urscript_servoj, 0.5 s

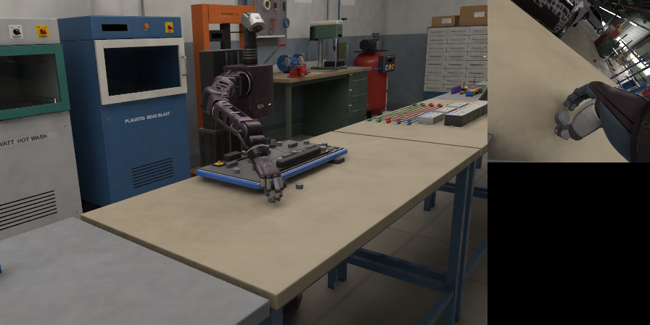R joints 85 62 -105 48 97 -37 7, 568 -542 20, 0 0 -100, 94 -34 0, 35, tips 13 15 105, 20 63 105, 5 63 105, -9 34 56, -18 33 50. Torso joints 628. Base. Camera 1348 -1557 468, -63 73 -26, 76 65 -3
servoj([1.4849, 1.0900, -1.8358, 0.8418, 1.6919, -0.6487, 0.1263])
rq_move(144)
set_thumb([0.013, 0.015, 0.105])
set_index([0.020, 0.063, 0.105])
set_middle([0.005, 0.063, 0.105])
set_ring([-0.009, 0.034, 0.056])
set_little([-0.018, 0.033, 0.050])
set_torso([0.628])
set_base([0.000, 0.000, 0.0000])

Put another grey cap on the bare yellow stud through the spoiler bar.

servoj([1.4631, 1.0806, -1.8305, 0.8242, 1.7053, -0.6343, 0.1137])
rq_move(178)
set_thumb([0.013, 0.021, 0.105])
set_index([0.020, 0.058, 0.105])
set_middle([0.005, 0.058, 0.105])
set_little([-0.018, 0.033, 0.049])
set_base([0.000, 0.000, -0.0004])
